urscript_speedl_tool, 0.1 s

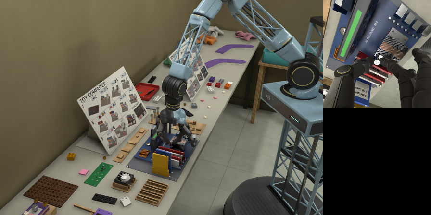R 58 950 1337, -2 100 0, 100 2 9, 11, tips 0 -19 176, 30 95 176, 0 15 178, -30 99 175. Camera 1015, 1 50 87, 100 -1 0

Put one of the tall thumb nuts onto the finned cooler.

speedl(in_tool([-0.008, 0.007, 0.010, 0.00, 0.02, 1.13]), a=5)
rq_move(255)
set_thumb([0.000, 0.000, 0.000])
set_index([0.000, 0.000, 0.000])
set_middle([0.000, 0.000, 0.000])
set_ring([0.000, 0.000, 0.000])
